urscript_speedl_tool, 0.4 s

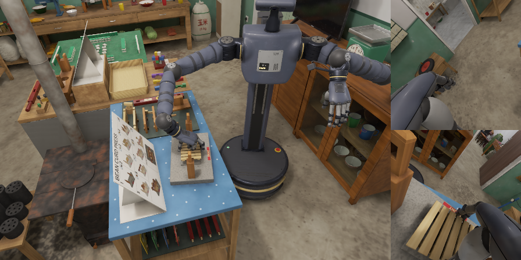R -70 885 880, 0 100 0, 100 0 5, 94, tips 15 -8 124, 24 100 125, 6 101 126, -10 41 59, -22 41 53. L 503 660 822, 0 100 0, 13 0 99, 96, tips 15 12 123, 21 -106 124, 4 -106 125, -13 -107 122, -28 -104 102. Base. Camera 957, -3 65 75, 100 5 0

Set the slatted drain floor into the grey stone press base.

speedl(in_tool([0.002, -0.003, 0.044, 0.00, 0.05, 0.00]), a=5) # right
rq_move(47) # right
set_thumb([0.000, 0.000, 0.000]) # right
set_index([0.000, 0.000, 0.000]) # right
set_middle([0.000, 0.000, 0.000]) # right
set_ring([0.000, 0.000, 0.000]) # right
set_little([0.000, 0.000, 0.000]) # right
speedl(in_tool([0.000, 0.000, 0.000, 0.00, 0.00, 0.00]), a=5) # left
rq_move(0) # left
set_thumb([0.000, 0.000, 0.000]) # left
set_index([0.000, 0.000, 0.000]) # left
set_middle([0.000, 0.000, 0.000]) # left
set_ring([0.000, 0.000, 0.000]) # left
set_little([0.000, 0.000, 0.000]) # left
set_base([0.000, 0.000, 0.000])
